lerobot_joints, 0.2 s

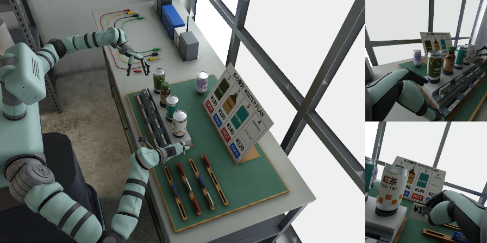R joints 58 67 -39 119 42 -64 111, 624 -177 95, 44 45 -78, 90 -24 37, 0, tips 16 50 97, 18 60 106, 3 60 106. L joints 48 73 -16 93 131 -70 36, 579 273 115, -18 -68 -71, -97 26 0, 74, tips 13 5 105, 18 -80 107, 4 -84 106. Torso joints 131. Base. Camera 357 -796 1089, 25 58 -78, 93 -35 4
{"right_j1.pos": 57.6, "right_j2.pos": 66.7, "right_j3.pos": -38.8, "right_j4.pos": 119.2, "right_j5.pos": 41.9, "right_j6.pos": -64.2, "right_j7.pos": 110.6, "right_grip.pos": 0, "right_thumb_x.pos": 15.6, "right_thumb_y.pos": 49.9, "right_thumb_z.pos": 97.0, "right_index_x.pos": 17.6, "right_index_y.pos": 59.7, "right_index_z.pos": 105.7, "right_middle_x.pos": 3.4, "right_middle_y.pos": 59.9, "right_middle_z.pos": 105.6, "left_j1.pos": 47.5, "left_j2.pos": 73.1, "left_j3.pos": -16.2, "left_j4.pos": 92.7, "left_j5.pos": 131.1, "left_j6.pos": -69.8, "left_j7.pos": 35.9, "left_grip.pos": 92, "left_thumb_x.pos": 12.9, "left_thumb_y.pos": 5.1, "left_thumb_z.pos": 104.7, "left_index_x.pos": 17.6, "left_index_y.pos": -79.9, "left_index_z.pos": 106.9, "left_middle_x.pos": 3.5, "left_middle_y.pos": -83.8, "left_middle_z.pos": 105.5, "t1.pos": 131.1, "forward.pos": 0.0, "left.pos": 0.0, "turn_left.pos": 0.0}

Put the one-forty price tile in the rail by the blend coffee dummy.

{"right_j1.pos": 60.7, "right_j2.pos": 60.2, "right_j3.pos": -41.6, "right_j4.pos": 124.3, "right_j5.pos": 39.8, "right_j6.pos": -77.2, "right_j7.pos": 116.0, "right_grip.pos": 0, "right_thumb_x.pos": 16.4, "right_thumb_y.pos": 55.4, "right_thumb_z.pos": 93.6, "right_index_x.pos": 17.2, "right_index_y.pos": 54.9, "right_index_z.pos": 104.8, "right_middle_x.pos": 3.4, "right_middle_y.pos": 56.9, "right_middle_z.pos": 105.5, "left_j1.pos": 47.5, "left_j2.pos": 73.0, "left_j3.pos": -16.3, "left_j4.pos": 92.6, "left_j5.pos": 131.1, "left_j6.pos": -69.8, "left_j7.pos": 35.8, "left_grip.pos": 93, "left_thumb_x.pos": 13.0, "left_thumb_y.pos": 5.2, "left_thumb_z.pos": 104.7, "left_index_x.pos": 17.9, "left_index_y.pos": -83.9, "left_index_z.pos": 105.7, "left_middle_x.pos": 3.6, "left_middle_y.pos": -84.0, "left_middle_z.pos": 105.5, "t1.pos": 131.7, "forward.pos": -0.1, "left.pos": 0.0, "turn_left.pos": 0.0}
